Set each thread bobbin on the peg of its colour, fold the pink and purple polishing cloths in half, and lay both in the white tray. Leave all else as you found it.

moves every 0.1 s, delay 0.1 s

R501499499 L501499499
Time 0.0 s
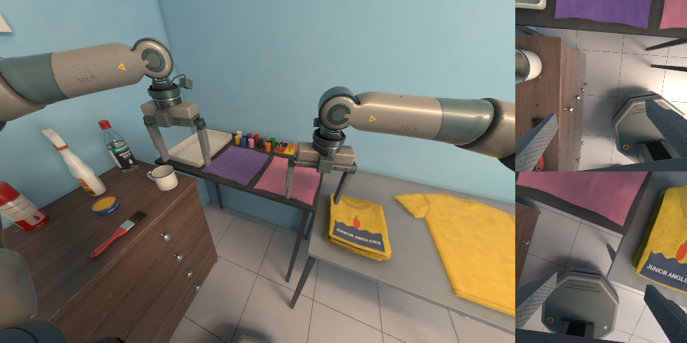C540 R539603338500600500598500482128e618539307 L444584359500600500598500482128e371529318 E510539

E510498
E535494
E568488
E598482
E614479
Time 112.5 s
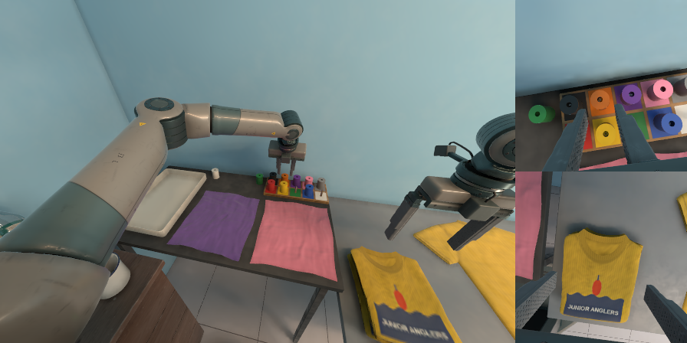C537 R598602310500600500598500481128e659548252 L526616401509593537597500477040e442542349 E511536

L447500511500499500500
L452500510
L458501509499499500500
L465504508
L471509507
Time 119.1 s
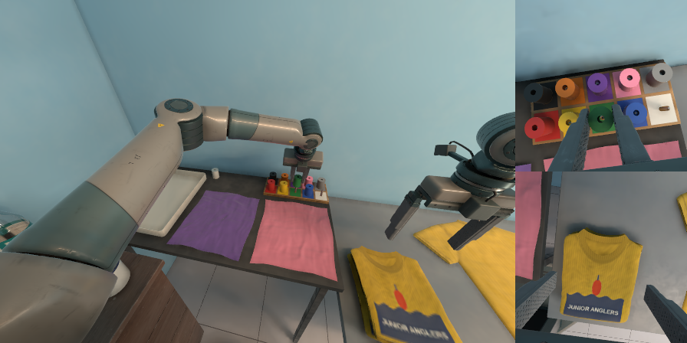C537 R597602310500600500598500481128e658548253 L541619391508593537598500479032e453542349 E511536

L498503499
L499504499
L499504499
L499505499
L499506499
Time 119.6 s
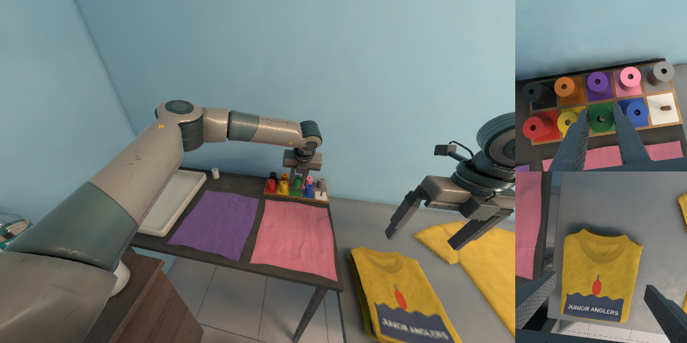C537 R598602310500600500598500481128e658548253 L540621391508593537598500479032e453543349 E511536

L499506499
L499506499
L499506499
L499506499
L499506499
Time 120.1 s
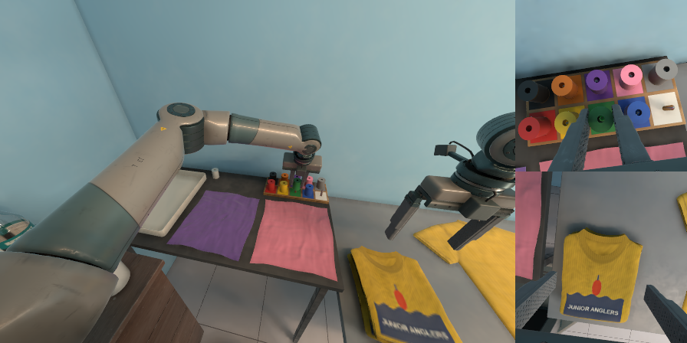C537 R598602310500600500598500481128e658548252 L540624391508593537598500479032e453545349 E511536

L498506499
L498506499
L498506499
L499506499
L499506499
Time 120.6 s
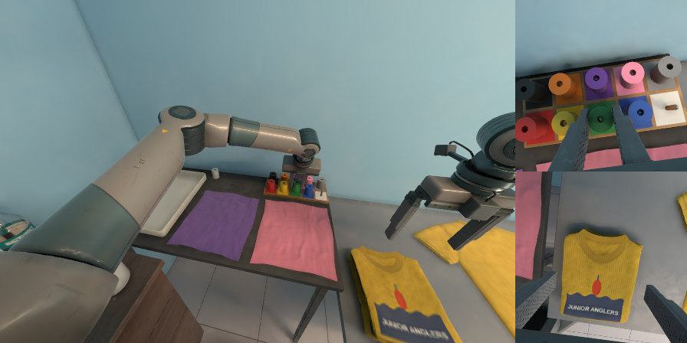C537 R597602310500600500598500481128e658548252 L540626391508593537598500479032e453546349 E511536

L499506499
L499506499
L499505499
hold
hold
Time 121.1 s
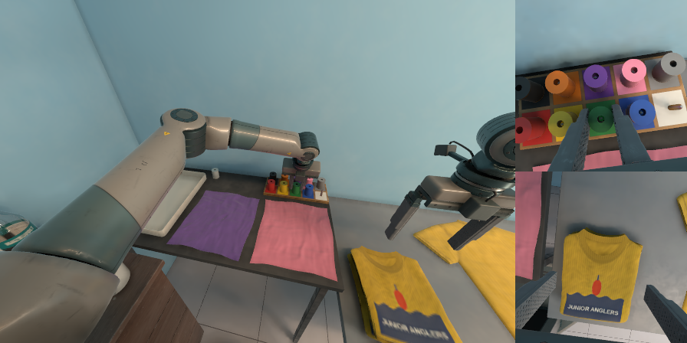C537 R597602310500600500598500481128e658548252 L540629391508593537598500479032e453548349 E511536

hold
hold
L499499499500500500510
L499499499500500500508
hold
hold
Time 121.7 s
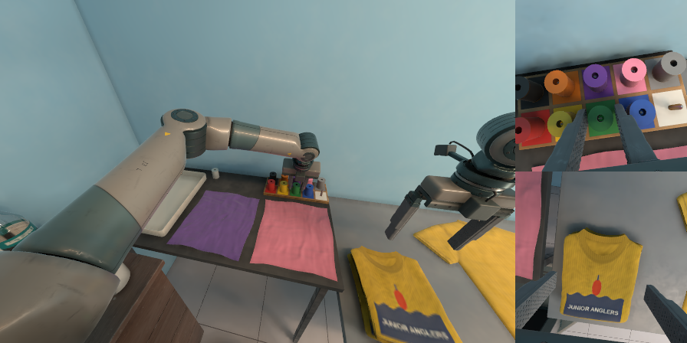C537 R598602310500600500598500481128e658548253 L540630391508593537598500479040e453548349 E511536

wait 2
L498494497
L498489494
L498483491
L498479490
L497476490
L494474492
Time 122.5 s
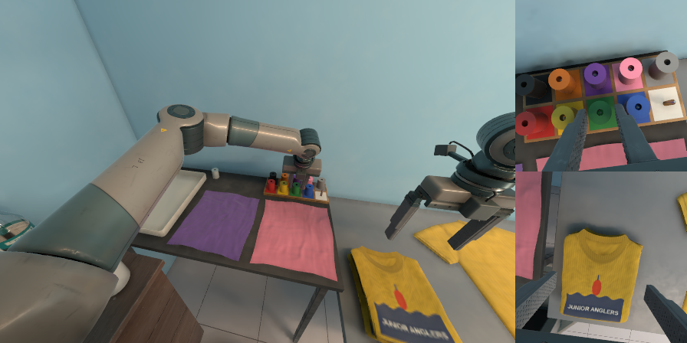C537 R597602310500600500598500481128e658548253 L540625389508593537598500479040e453546349 E511536

L484474496
L472476500
L462482504
L455489506500501500500
L451496508e456496499
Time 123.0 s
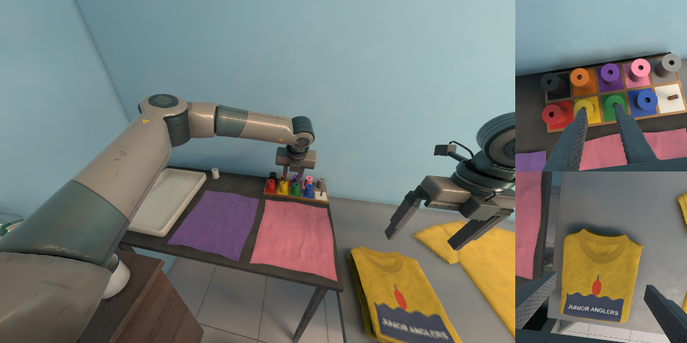C537 R597602310500600500598500481128e658548253 L532616388508593537598500479040e445540349 E511536

L449498510500501500500
L448499512500501500500
L446499513500502500500
L445499515
L444499516
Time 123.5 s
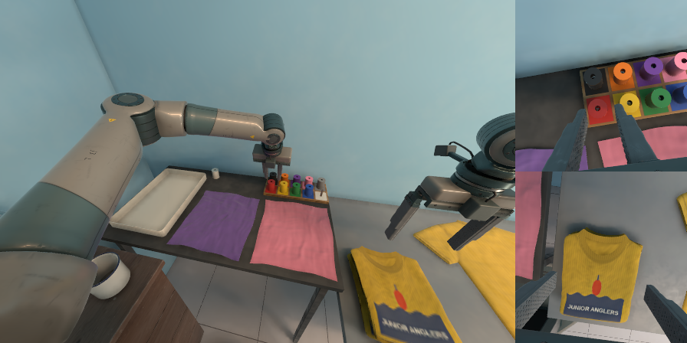C537 R598602310500600500598500481128e659548252 L513616393509593537597500477040e427539348 E511536

L443499517500501500500
L443500517500501500500
L443500518500502500500
L444500519e459505487
L444499520e461504486
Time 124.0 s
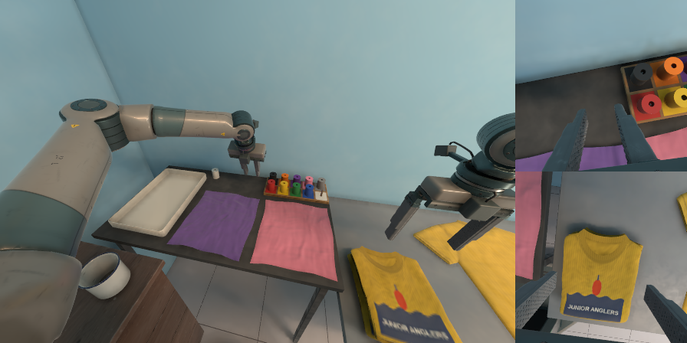C537 R598602310500600500598500481128e659549252 L491616400510593536597500474040e408541344 E511536

L445499520500501500500e465503486
L445499520500501500500
L447500520500502500500
L447500520
L449500519
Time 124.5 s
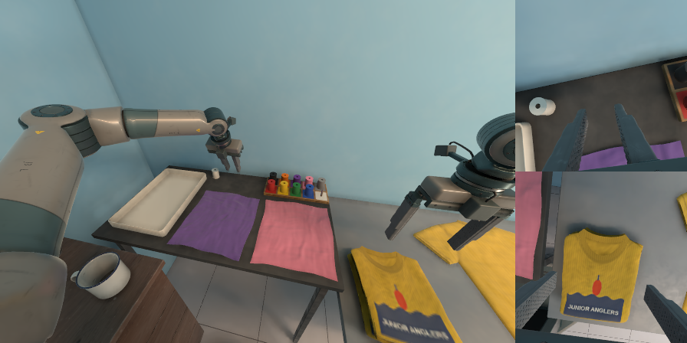C537 R598602310500600500598500481128e659548252 L470616408511593536596500473040e393543338 E511536

L453500518500501500500
L458499516
L464500515500501501500
L468501513500501501500
L474506511
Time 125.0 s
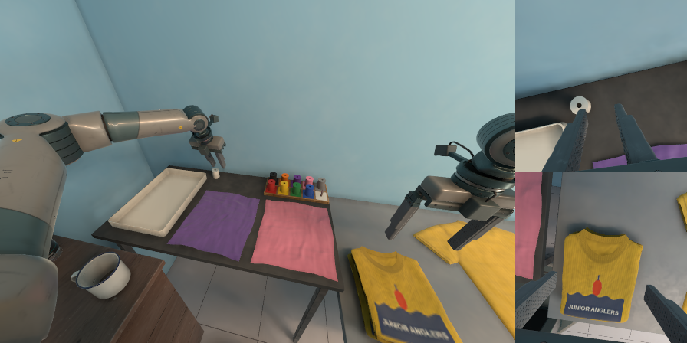C537 R598602310500600500598500481128e659548252 L454616415511593536596500471040e384546334 E511536

L479510508
L483512506
L488511505
L492507503
hold
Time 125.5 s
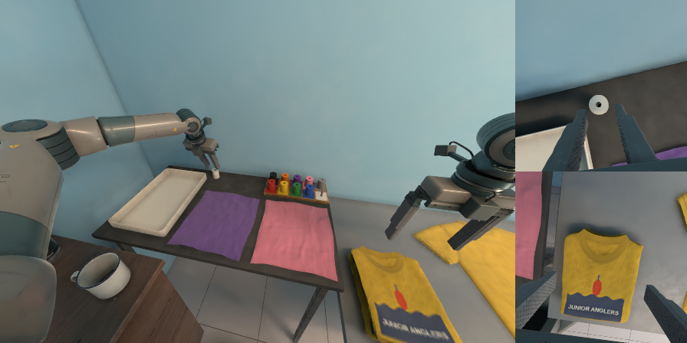C537 R598602310500600500598500481128e659548252 L446620419511593535596500471040e381549332 E511536

hold
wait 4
L501499499
hold
hold
L501502500
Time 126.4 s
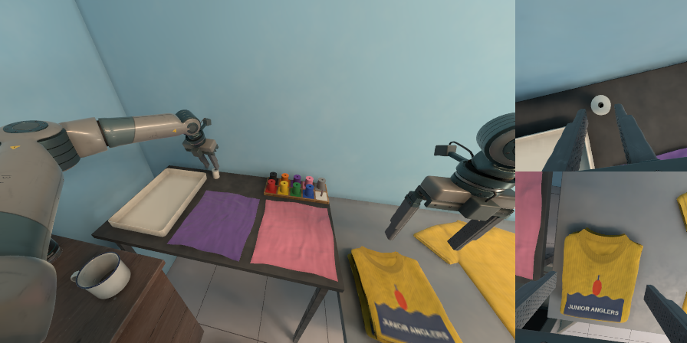C537 R598602310500600500598500481128e659548252 L446621419511593536596500471040e381549332 E511536

L501506501
L501511503
L502516505
L502518506e509508507
L503519507e510507507
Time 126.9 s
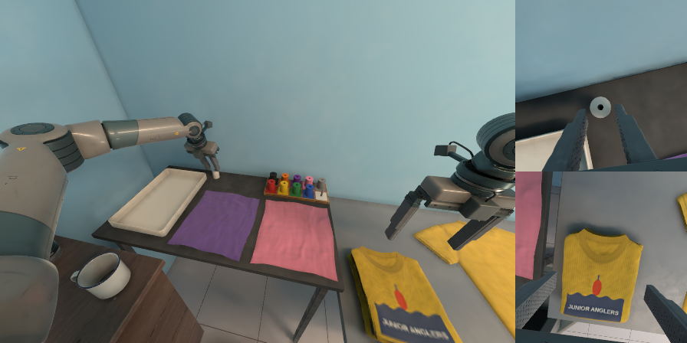C537 R598602310500600500598500481128e659548252 L446625420511593535596500471040e382551333 E511536

L502520507
L502520507
L502517506
L502512505
L501508502
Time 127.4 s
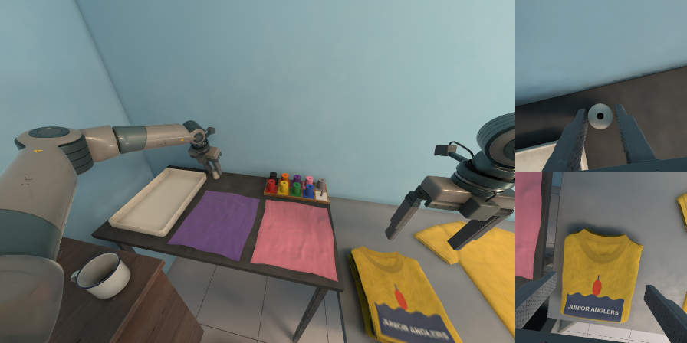C537 R598602310500600500598500481128e659548252 L447632423511593535596500471040e385554335 E511536

hold
hold
hold
L500499499500500500496
hold
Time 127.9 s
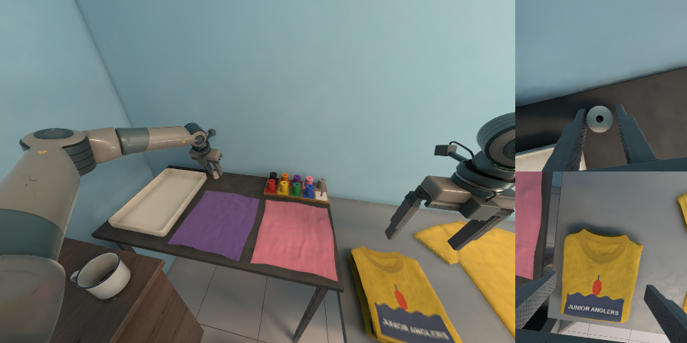C537 R598602310500600500598500481128e659548252 L447634424511593536596500471040e386555336 E511536

L500499499500500500496
hold
L500498499501500500496
hold
L499498499500500500496
